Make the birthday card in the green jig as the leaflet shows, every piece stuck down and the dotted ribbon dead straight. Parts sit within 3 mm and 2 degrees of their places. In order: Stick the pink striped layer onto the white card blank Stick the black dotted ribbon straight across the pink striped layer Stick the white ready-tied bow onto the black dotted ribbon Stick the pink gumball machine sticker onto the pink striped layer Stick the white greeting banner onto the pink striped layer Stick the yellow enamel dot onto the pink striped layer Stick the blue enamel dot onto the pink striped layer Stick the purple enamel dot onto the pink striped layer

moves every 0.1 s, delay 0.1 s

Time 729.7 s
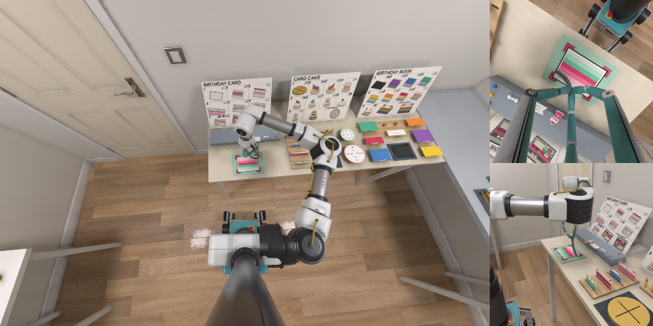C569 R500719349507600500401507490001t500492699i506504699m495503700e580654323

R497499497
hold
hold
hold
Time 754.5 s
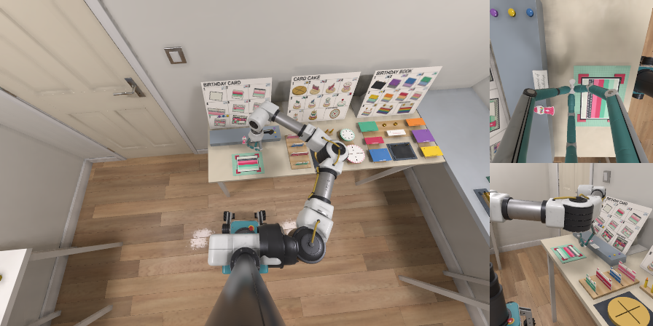C569 R508729359500600500457500410008t500491699i510507700m491505699e587658319

R473523463
R481523474
R489518484
R494513492
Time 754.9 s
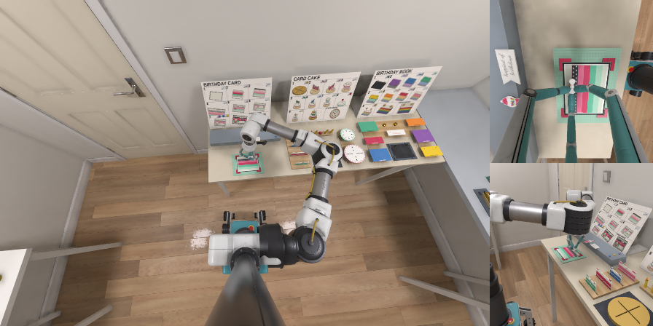C569 R501736350500600500457500410008t500491699i510507700m491505699e584663320

hold
hold
hold
hold
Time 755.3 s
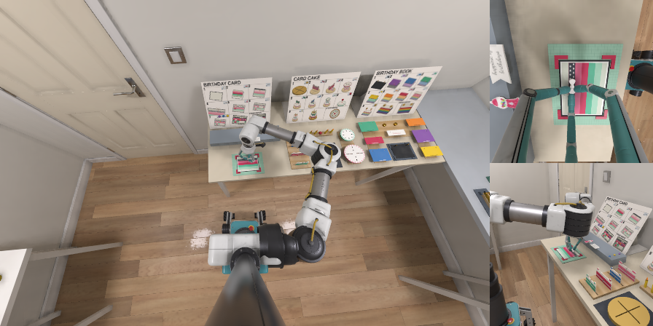C569 R500738349500600500457500410008t500491699i510507700m491505699e584664320

hold
hold
R500499500
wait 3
R499501499
R500503499
R500504499
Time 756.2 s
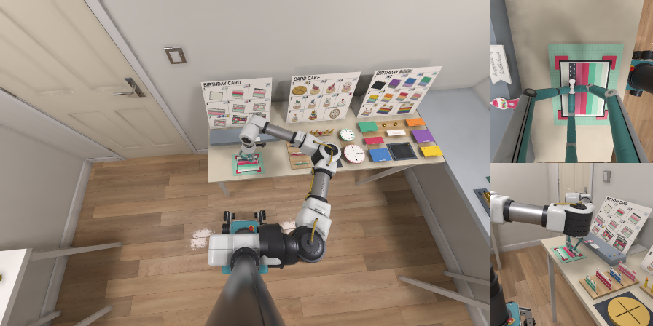C569 R501739349500600500457500410008t500491699i510507700m491505699e584664320

R500503500
R499502500
Rt500502500i497497499m503499499
Rt500501500i499499500m501500500
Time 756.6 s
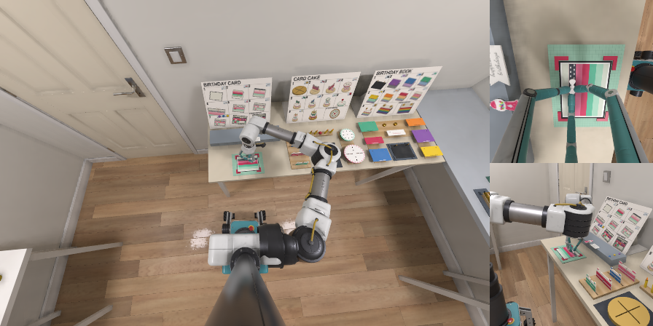C569 R501740350500600500457500410009t500491699i510507699m491505699e584665320

Rt500499500i501500500m499500500
Ri501501500m498501500
Rt500498499i502501500m498501500
Rt500498499i503501500m497502500
